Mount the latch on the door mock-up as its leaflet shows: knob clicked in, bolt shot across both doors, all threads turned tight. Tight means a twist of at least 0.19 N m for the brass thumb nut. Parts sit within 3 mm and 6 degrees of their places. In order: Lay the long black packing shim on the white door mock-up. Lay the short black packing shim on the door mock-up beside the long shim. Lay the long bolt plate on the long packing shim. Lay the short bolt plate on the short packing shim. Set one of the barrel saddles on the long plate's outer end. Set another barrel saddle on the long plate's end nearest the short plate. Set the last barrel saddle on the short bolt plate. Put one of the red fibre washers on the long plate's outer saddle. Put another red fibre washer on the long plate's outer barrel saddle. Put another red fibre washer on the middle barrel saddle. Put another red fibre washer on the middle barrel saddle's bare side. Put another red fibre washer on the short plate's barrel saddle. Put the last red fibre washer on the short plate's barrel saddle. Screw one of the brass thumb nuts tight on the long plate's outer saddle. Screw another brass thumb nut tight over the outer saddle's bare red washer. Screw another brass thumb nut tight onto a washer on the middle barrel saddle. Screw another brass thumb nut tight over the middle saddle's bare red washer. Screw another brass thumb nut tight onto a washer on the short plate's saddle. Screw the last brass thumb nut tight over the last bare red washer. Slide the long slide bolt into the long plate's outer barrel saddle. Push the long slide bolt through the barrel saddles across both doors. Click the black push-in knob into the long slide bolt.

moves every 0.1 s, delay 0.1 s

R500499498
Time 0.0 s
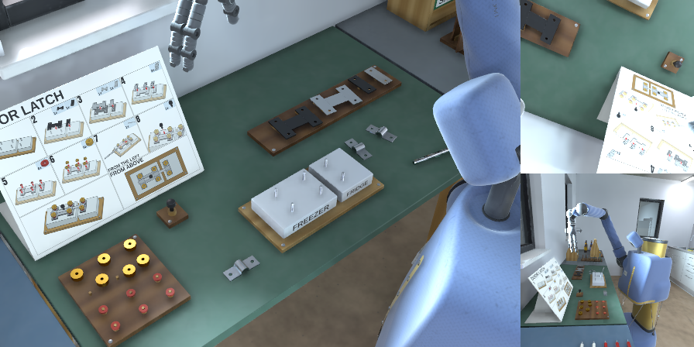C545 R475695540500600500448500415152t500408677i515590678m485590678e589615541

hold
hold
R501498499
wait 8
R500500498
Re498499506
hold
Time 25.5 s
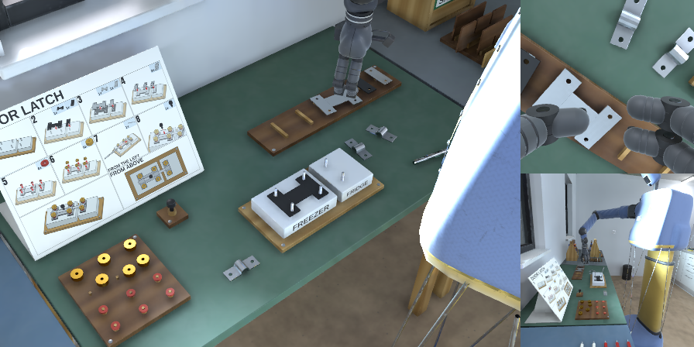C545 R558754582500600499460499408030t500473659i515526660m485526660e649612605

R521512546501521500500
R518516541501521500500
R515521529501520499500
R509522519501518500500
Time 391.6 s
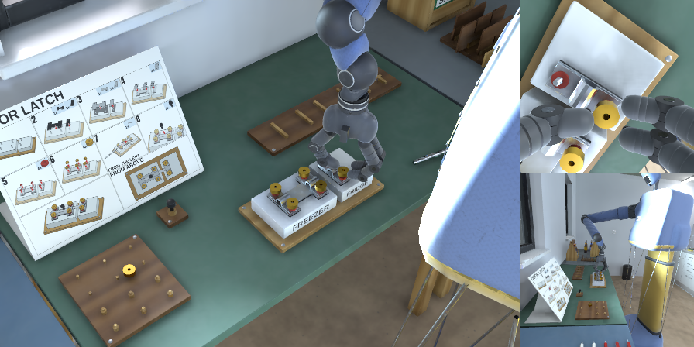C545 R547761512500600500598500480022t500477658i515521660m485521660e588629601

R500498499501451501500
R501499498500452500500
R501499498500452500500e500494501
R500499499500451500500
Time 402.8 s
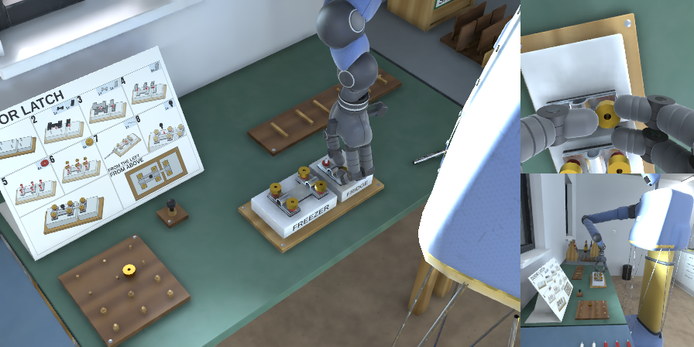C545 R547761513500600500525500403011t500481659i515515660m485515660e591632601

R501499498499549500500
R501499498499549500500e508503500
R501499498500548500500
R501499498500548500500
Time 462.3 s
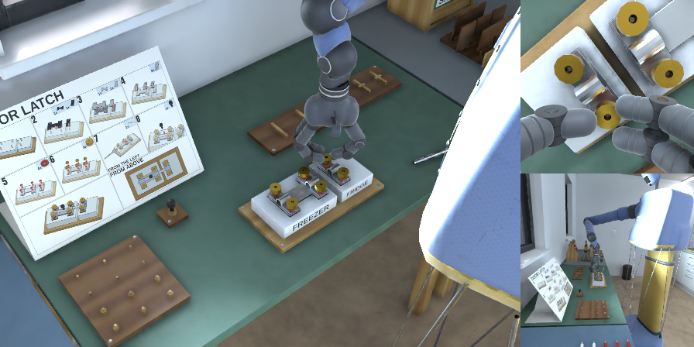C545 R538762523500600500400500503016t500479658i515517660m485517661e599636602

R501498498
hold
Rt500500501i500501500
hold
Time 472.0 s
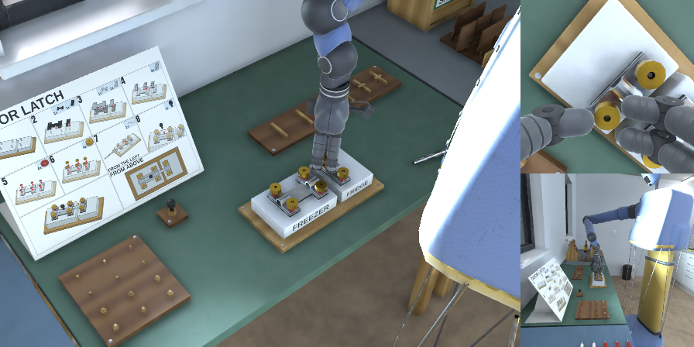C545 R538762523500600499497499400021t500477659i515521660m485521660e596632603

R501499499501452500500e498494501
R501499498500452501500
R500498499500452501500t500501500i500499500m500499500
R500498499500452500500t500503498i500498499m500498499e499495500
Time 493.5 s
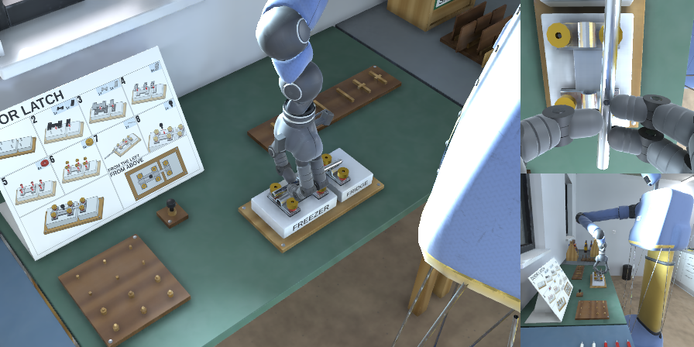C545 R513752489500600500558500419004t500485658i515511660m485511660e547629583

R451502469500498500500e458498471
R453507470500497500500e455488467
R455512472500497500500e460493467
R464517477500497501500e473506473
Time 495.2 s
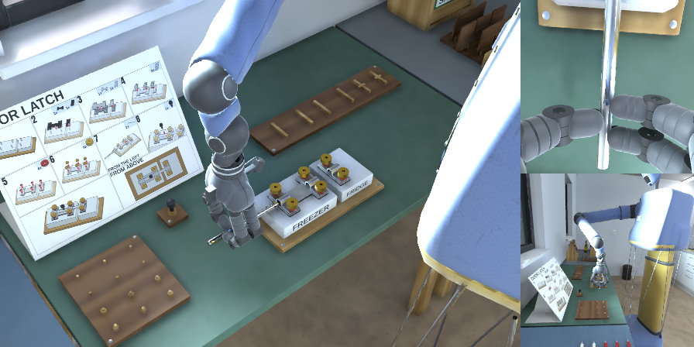C545 R487765473500600500563500422004t500485658i515511660m485511660e524633563

R505498502
R505499502
R505499502
R504498502500501499500
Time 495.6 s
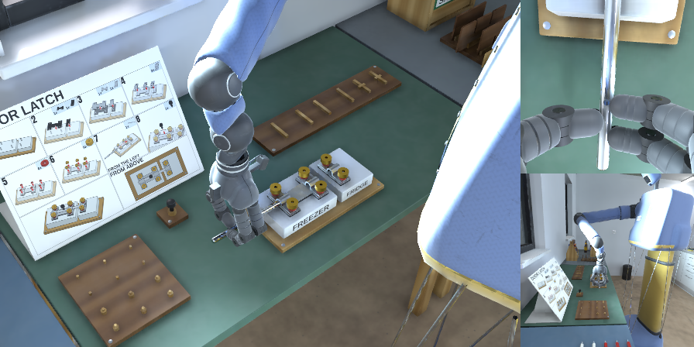C545 R489766475500600500563500422004t500485659i515511660m485511660e526633565

hold
hold
hold
R505499502501500500500
R510499506
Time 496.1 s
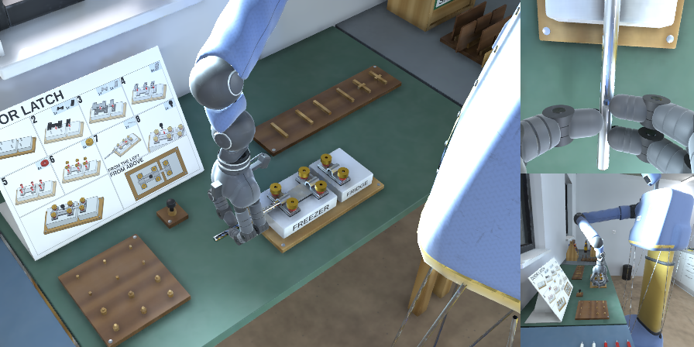C545 R489765475500600499563499422003t500485659i515511660m485511660e527633565

R514499509
R515499510
R516499511e513497513
R516499511e513496513
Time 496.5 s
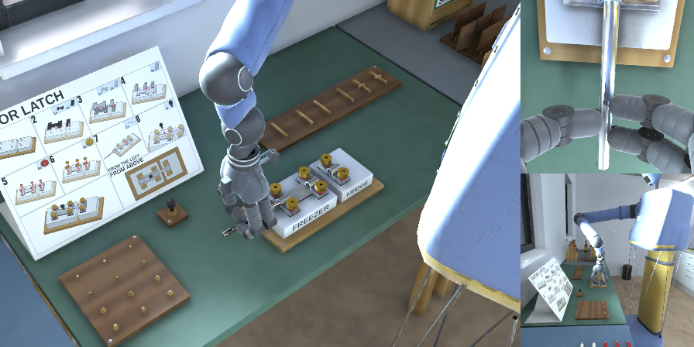C545 R495766480500600500563500422003t500485659i515511660m485511660e532633570

R515499510
R515499510
R513498509
R511498507
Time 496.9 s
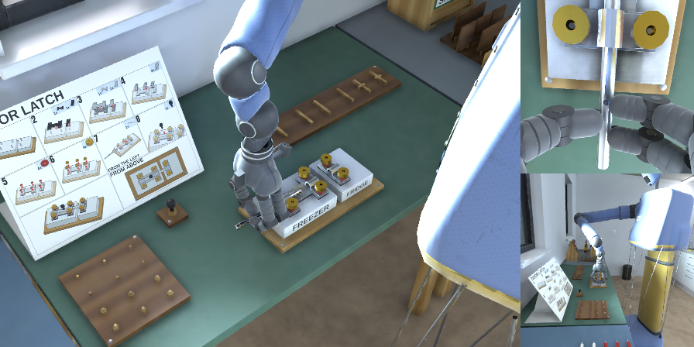C545 R501766485500600500563500422003t500485659i515511660m485511660e537632575

R508498505
R507498504
R508498504
R508498504
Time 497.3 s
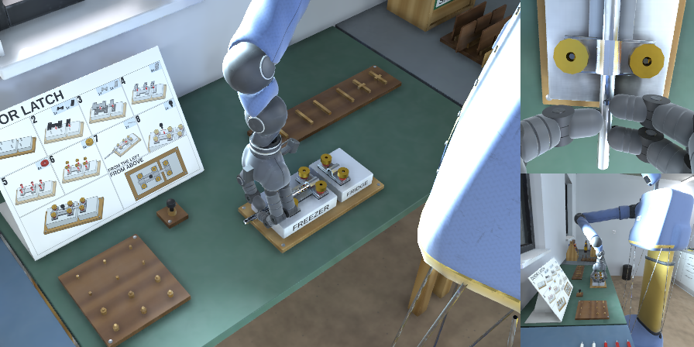C545 R504766487500600500563500422003t500485659i515511660m485511660e540632577

R506498503
hold
hold
hold
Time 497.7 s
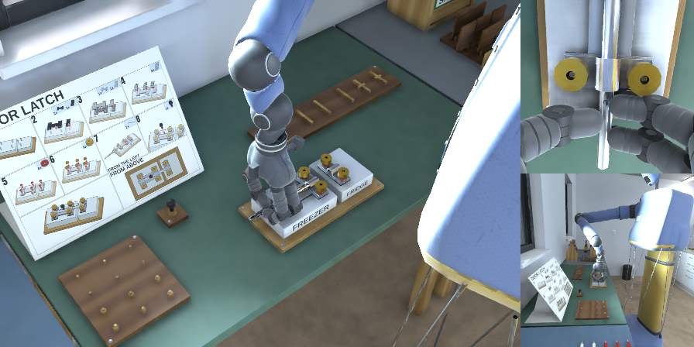C545 R506766489500600500563500422003t500485659i515511660m485511660e541632578

Rt500509495i500493496m500492496
R500498498t500500501i500499500m500499500
Rt500498500i500501500m500501500
Rt500497500i500503500m500503500
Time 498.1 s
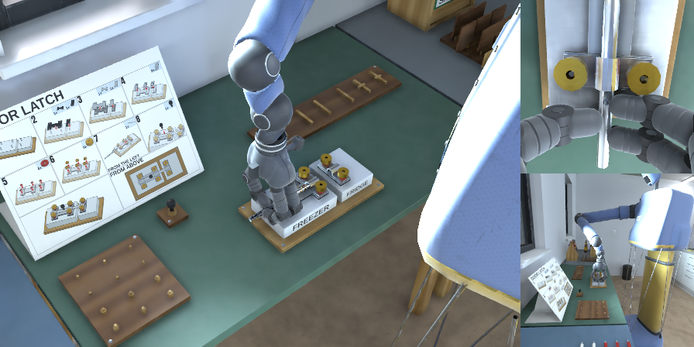C545 R506766489500600500563500422004t500484659i515511661m485511661e541632578

Rt500496499i500505500m500505500
R500499499t500496500i500507500m500506500
Rt500498500i500505500
hold
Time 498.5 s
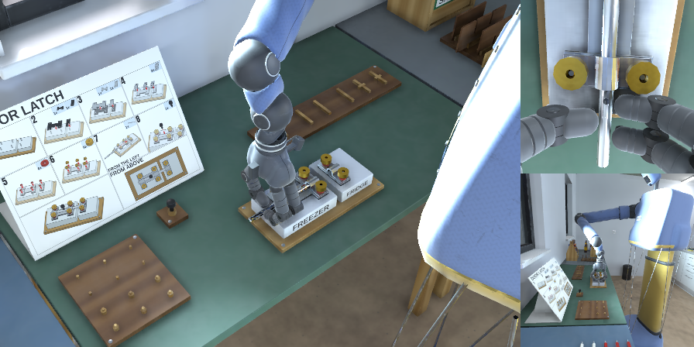C545 R506766489500600500562500422014t500480659i515517660m485517660e541632578

hold
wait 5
R496499496
R492499492
R485499486
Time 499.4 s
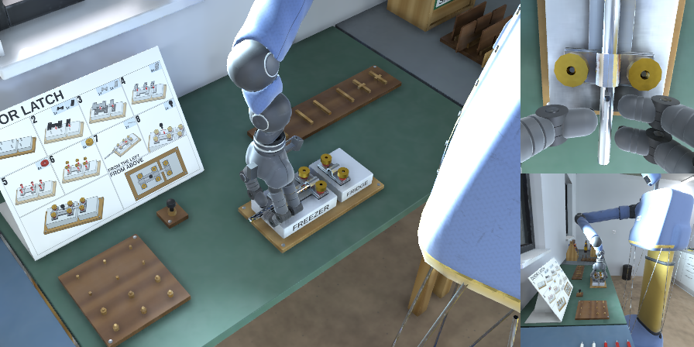C545 R504766487500600500562500422015t500480659i515518661m485518660e539632577

R480499482e482500486
R476499479e478500482
R476498479e480501483
R479498482e484503485
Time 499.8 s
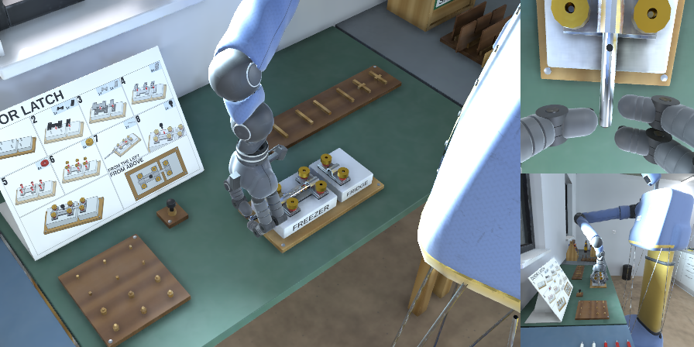C545 R495766480501600500562500422015t500480659i515518661m485518660e530633569

R483499486e488501489
R486501495
R487503503
R490502508
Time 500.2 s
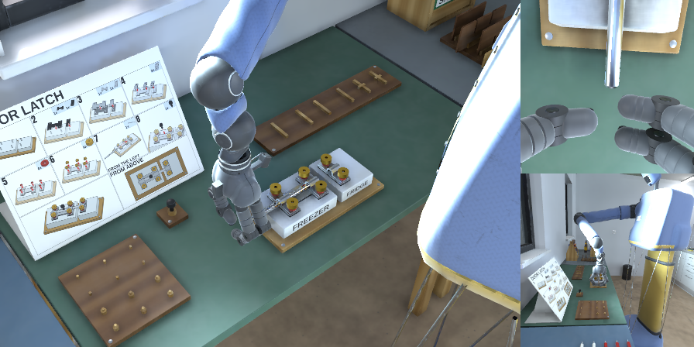C545 R488767477501600500563500422015t500480659i515518661m485518660e527633565

R494500509
R500499508
R506499505
R510499506
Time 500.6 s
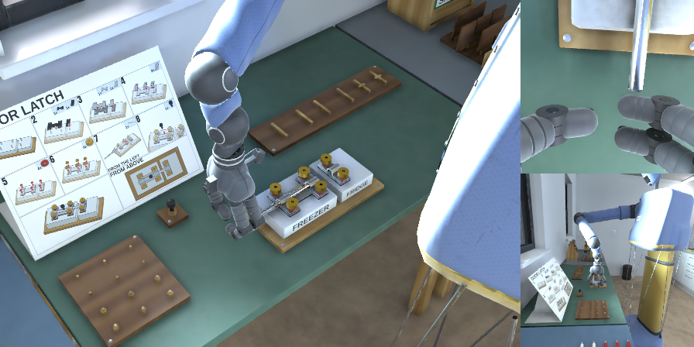C545 R488767481500600500563500422015t500480659i515518661m485518660e529633568

R512499508
R513499509
R514499509
R513499510
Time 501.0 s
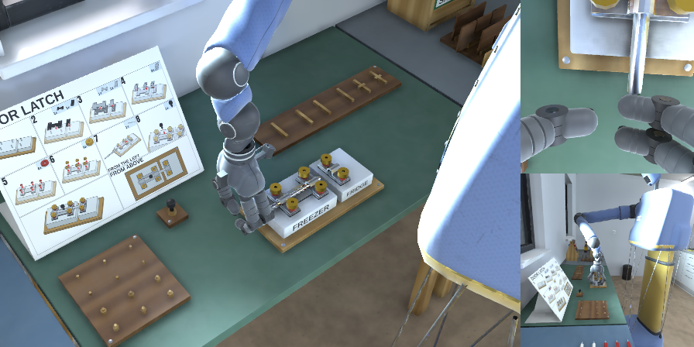C545 R493767485500600500562500422015t500480659i515518660m485518660e533633572

R513499509
R512499507e511497510
R511499507e511497510
R510498507e511499509
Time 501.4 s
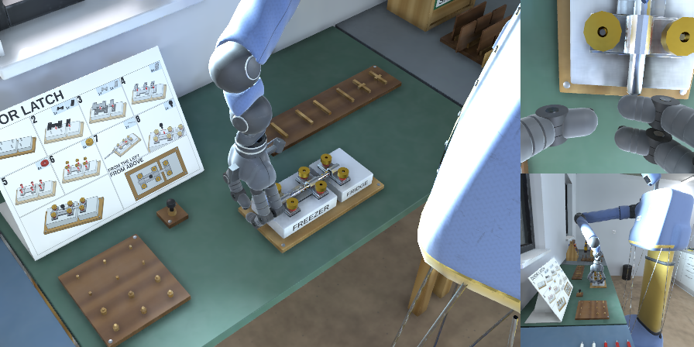C545 R498767489500600500562500422015t500480659i515518660m485518660e538632576

R510499507e511499509
R508499506e509499507
R506499504e507498506
R504499502
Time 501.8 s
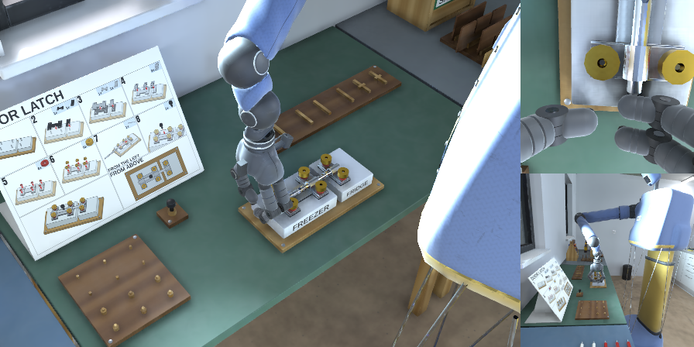C545 R501767492500600500562500422015t500480659i515518660m485518660e541631578

hold
R502498499
R501498499
R499499498
R497499497i500500499
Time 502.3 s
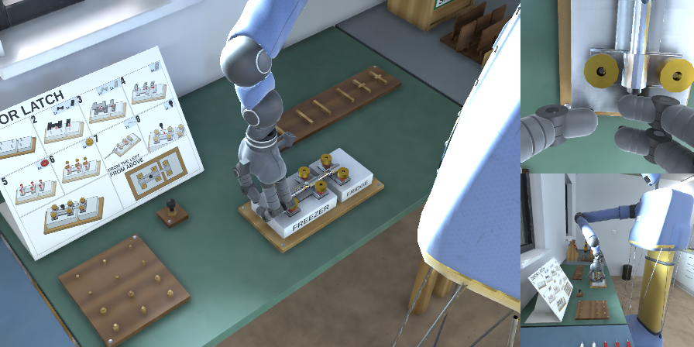C545 R502767492500600500562500422015t500480659i515518660m485518660e541631579

R498499497
hold
hold
R500490498
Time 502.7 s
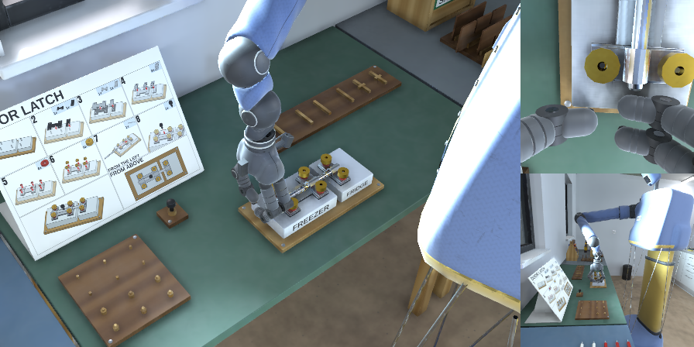C545 R501767492500600500562500422015t500480659i515518660m485518660e541631578

R499481499t500496500i500504501m500504500
R490473500500501500500m500505500
R478472501500502500500
R461478502500505500500i500502500
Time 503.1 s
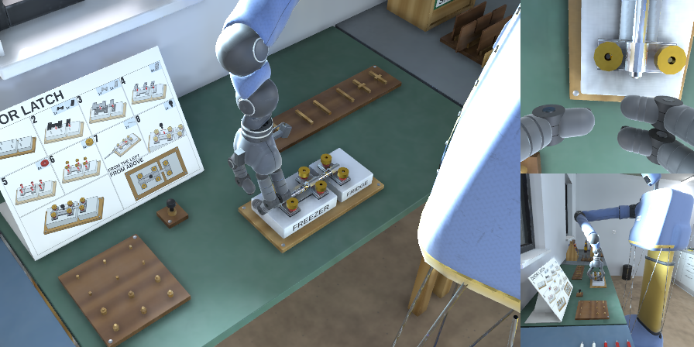C545 R497758492500600500561500421022t500477659i515521660m485522660e540625579

R449488503500508500500e482489488
R443496504500510500500
R442498505500512500500
R446503505500514500500
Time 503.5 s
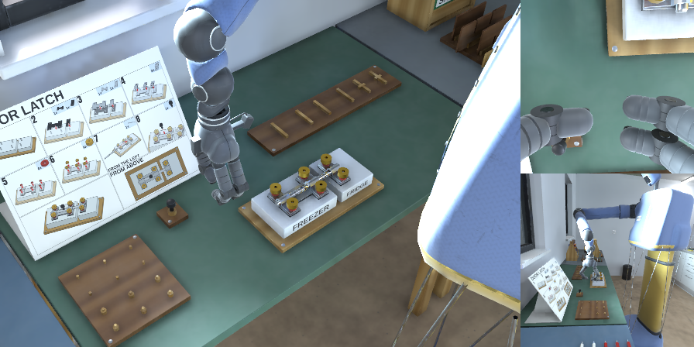C545 R474755495501600499550499413024t500476659i515522660m485523661e531622572

R450507504501514501500
R460512503501513501500
R472516502501511501500e488514485
R485517501500508501500e493512490
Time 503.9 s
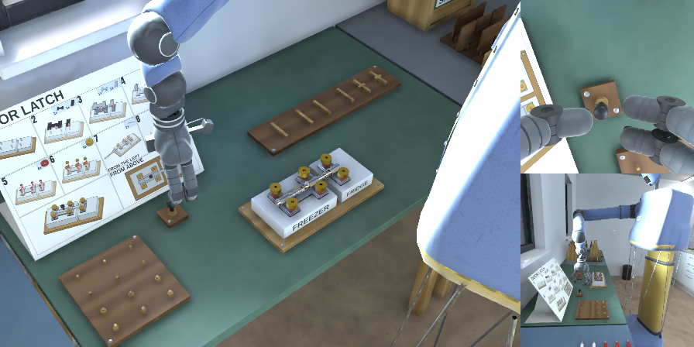C545 R456760496501600500532499405024t500476659i515522660m485523661e524627565

R493513500500505501500e498511495
R499508499e500508498
R501502498501501501500
hold
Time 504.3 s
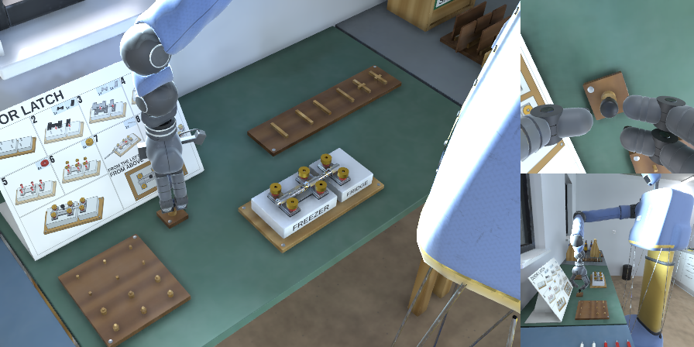C545 R454764497500600500528500404024t500476659i515522660m485523661e523630563

hold
R501503499
R501506499
R501509499
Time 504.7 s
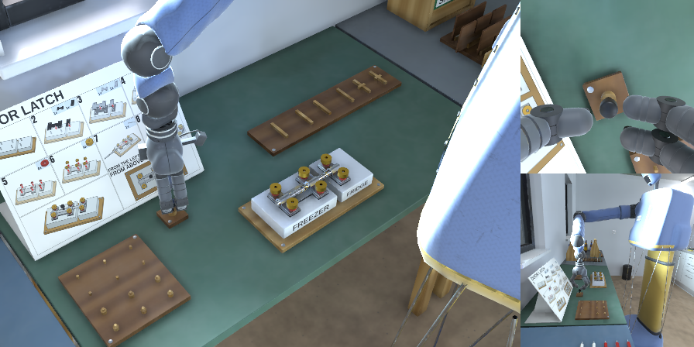C545 R454765496500600500528500404024t500476659i515522660m485523661e523631563

R500510499
R500510499
R501508499
R501505499
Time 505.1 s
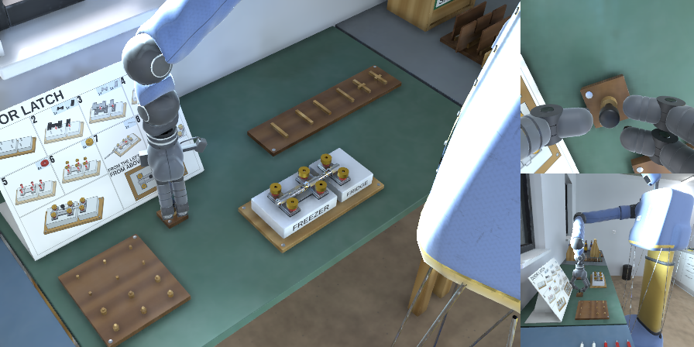C545 R454770497500600500528500404024t500476659i515522660m485523661e523633562

R500503499
hold
hold
Rt500505500i500496500m500495500
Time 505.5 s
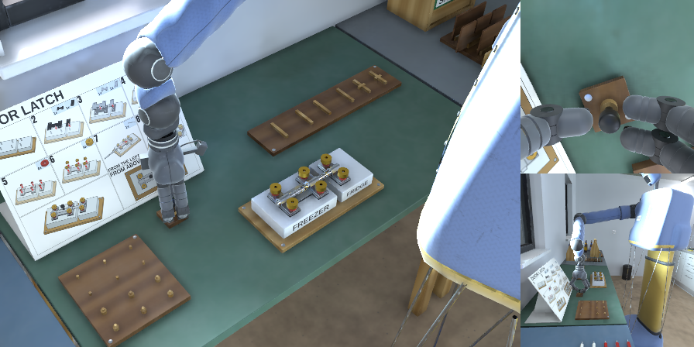C545 R454771497500600500528500404024t500476659i515522660m485523661e523634562

Rt500506500i500495500
Ri500495500m500494500
Rt500504500i500495500m500494500
Rt500503500i500495500m500494500
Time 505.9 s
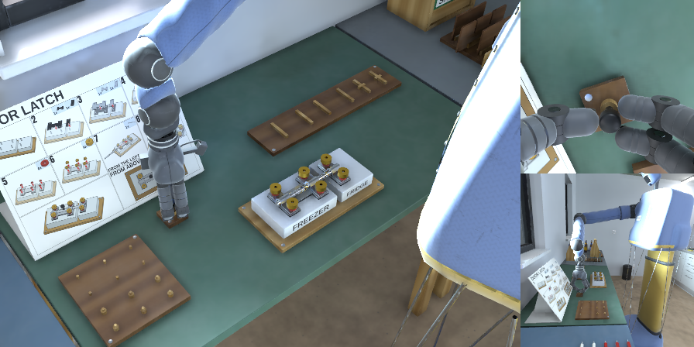C545 R454771497500600500528500404012t500482659i515517660m485517661e523634562

Rt500503500i500495500m500494500
Rt500499500i500495500m500498500
Rt500500499i500499500m500499499
Rt500503497i500498498m500497497
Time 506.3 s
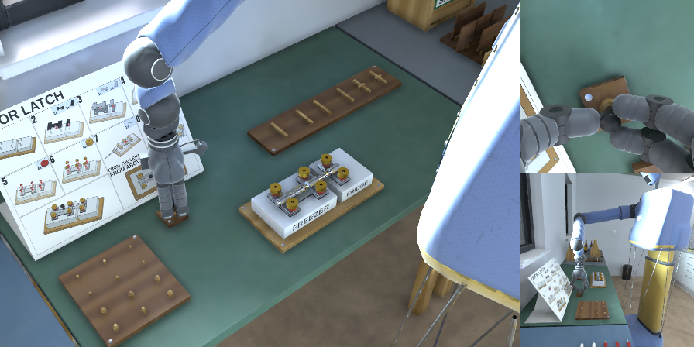C545 R454771497500600500528500404009t500482659i515513661m485513661e523634562

Rt500507495i500497497m500495496
Rt500506497m500495498
Rt500506498
Ri500497499
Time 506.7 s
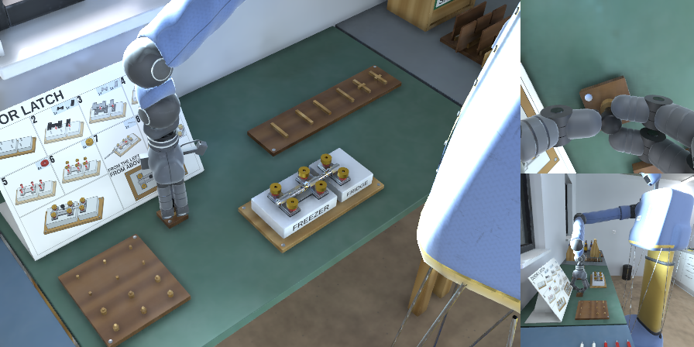C545 R454771497500600500528500404006t500484658i515512659m485513660e523634562

Ri500496499m500495498
Rm500494497
R501497499t500506497i500495498m500493497
R501490499
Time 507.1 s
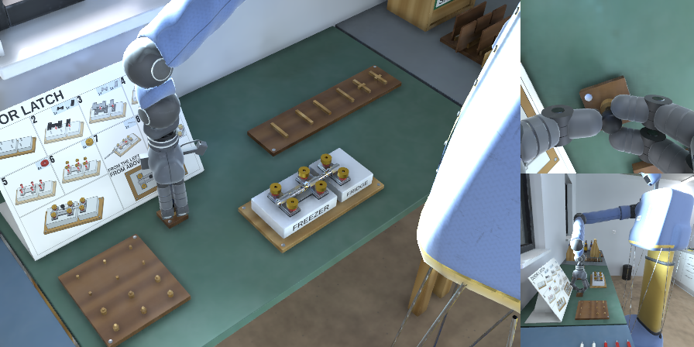C545 R454771497500600500528500404005t500485658i515512660m485512660e523634562

R501481499
R504468499
R511459499500499500500t500507497i500495498m500493497e505474512
R527461501500497500500e514474520
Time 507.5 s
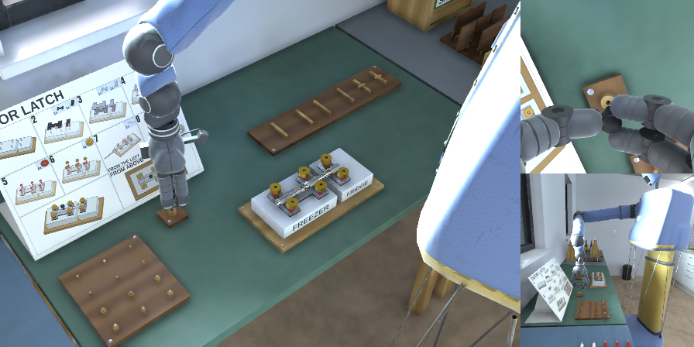C545 R456759497499600500528500404005t500485658i515512660m485512660e525627566

R544471502500495499500t500508496i500494497m500492496
R555482503500494499500
R558489504500492499500
R559496504500491499500
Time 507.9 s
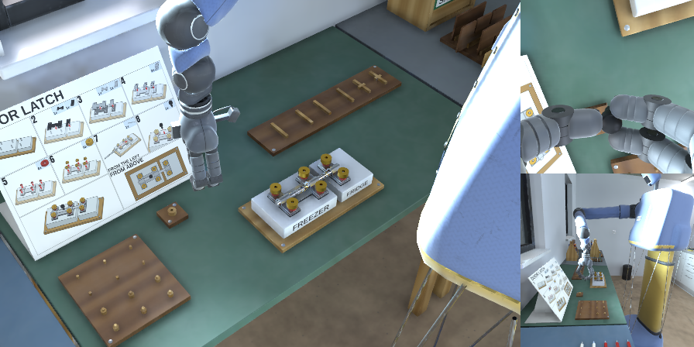C545 R477750499499600500536501407004t500485658i515512660m485512660e536621577

R558498504500490499500e531498523
R559500504500490499500e532499522
R559500503500490499500e532499521
R557503503500491499500
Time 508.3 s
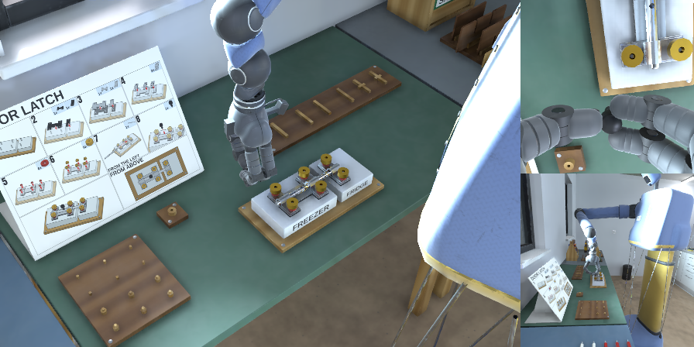C545 R502750501499600500549501413004t500485658i515512660m485512660e549620586

R553504504500491499500
R545506503500491499500
R535507502500492499500
R522509501500494499500
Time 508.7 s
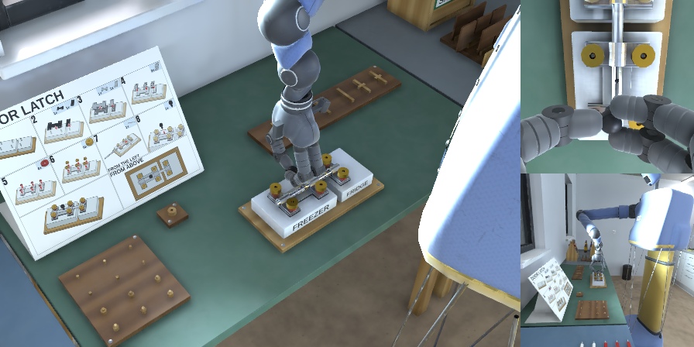C545 R521753502500600500560500420004t500485658i515512660m485512660e560623592

R512510500
R504506499500499499500
hold
hold
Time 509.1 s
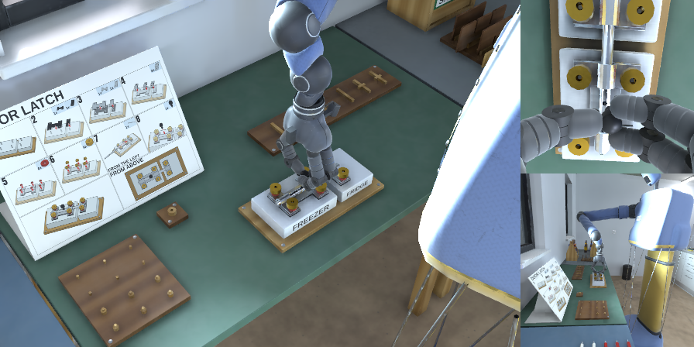C545 R524756503501600500563499422004t500485658i515512660m485512660e562625592

hold
R499501500499500500500e504499501
R498504502499500499500
R498505501499500499500
R500504499
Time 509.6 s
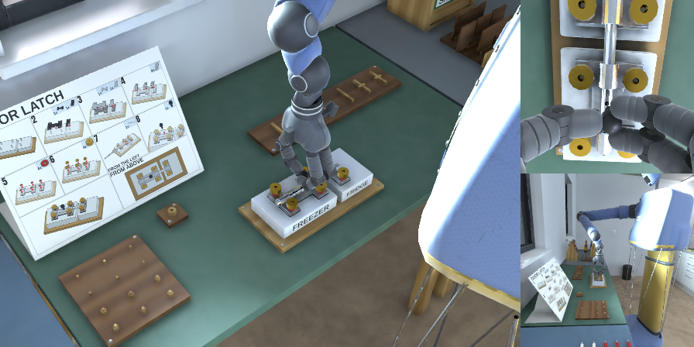C545 R524757504502600499562498422004t500485658i515512660m485512660e563625593

R500503499
R500503499
R501503499
R501502498
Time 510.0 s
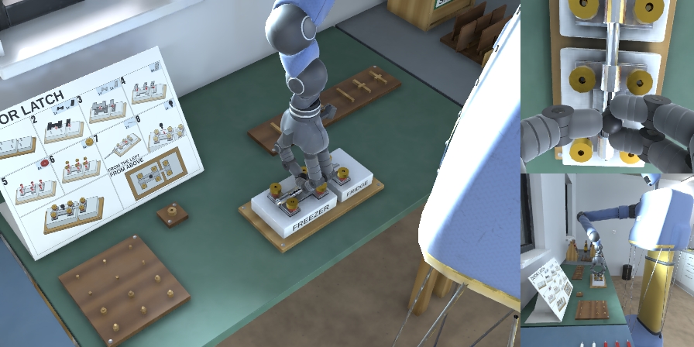C545 R523759504502600498562498422004t500485658i515512660m485512660e563627592

hold
hold
hold
R500501499t500512494i500491495m500488494
R500503499t500516490i500487492m500484490
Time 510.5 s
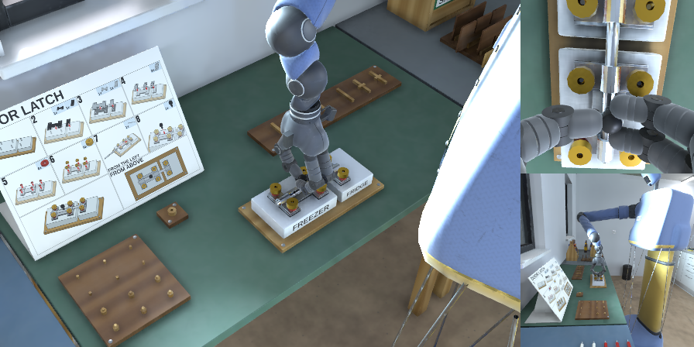C545 R523760503502600498562498422004t500485658i515512660m485512660e563627592

R501503499t500517490i500486492
R501503498m500483490
R501504498
R501506499
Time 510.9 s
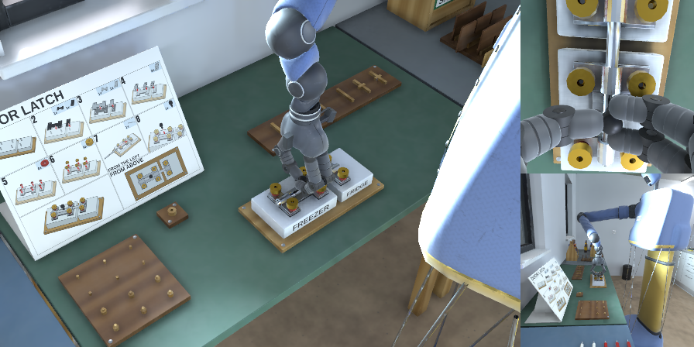C545 R523761503502600498562498422002t500486657i515510658m485511659e563628592

R501507499
R501508499t500517491m500485493
hold
hold
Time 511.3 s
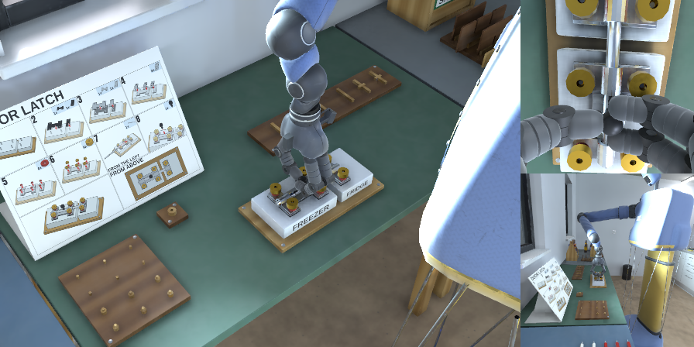C545 R523762504501600498563498422002t500486656i515510657m485511658e564628592

R501504498
R501501498
R501498498
R501496498
